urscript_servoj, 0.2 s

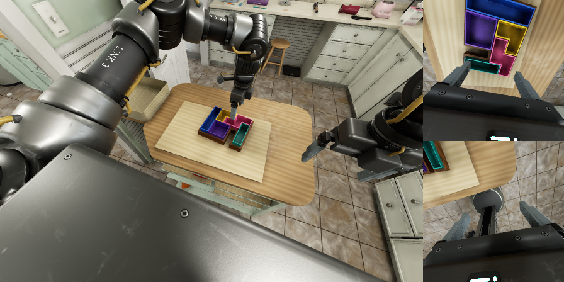R joints 125 31 -90 142 -76 32 -155, 342 -181 327, 0 0 -100, 0 -100 0, 110. L joints 105 8 -115 78 -70 18 67, 588 100 175, 1 -1 -100, 100 -8 1, 96. Torso joints 811. Base. Head 23 57. Camera 114 27 633, 50 21 -84, 39 -92 0
servoj([2.1814, 0.5366, -1.5697, 2.4770, -1.3217, 0.5625, -2.6983]) # right
rq_move(0) # right
servoj([1.8271, 0.1335, -2.0014, 1.3691, -1.2226, 0.3201, 1.1622]) # left
rq_move(32) # left
set_torso([0.811])
set_base([0.000, 0.000, 0.0000])
set_head([0.3966, 0.9990])

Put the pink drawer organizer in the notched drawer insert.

servoj([2.1820, 0.5377, -1.5704, 2.4741, -1.3234, 0.5635, -2.7027]) # right
servoj([1.8660, 0.1567, -2.0054, 1.4403, -1.2145, 0.3396, 1.2053]) # left
rq_move(1) # left
set_base([0.000, 0.000, 0.0003])
set_head([0.3950, 0.9986])
